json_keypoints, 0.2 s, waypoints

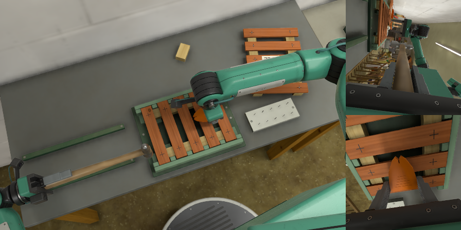R 469 -142 83, -2 -17 -98, 99 -13 0, 54. L 464 315 144, -13 -99 5, 0 5 100, 32. Base. Camera 198 132 1060, 30 -16 -94, -45 -89 0
{"right": {"points": [471.7, -121.0, 200.9, 432.5, -137.1, 82.6, 506.3, -146.7, 82.9]}, "left": {"points": [480.1, 433.6, 137.8, 464.2, 316.2, 169.9, 464.1, 313.5, 118.2]}, "base": [0.0, 0.0, 0.000]}

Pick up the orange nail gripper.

{"right": {"points": [471.8, -121.2, 196.4, 437.7, -138.0, 78.1, 501.7, -146.0, 78.4]}, "left": {"points": [479.4, 433.9, 137.4, 463.7, 316.0, 155.9, 463.6, 314.6, 136.0]}, "base": [-0.1, -0.4, 0.000]}
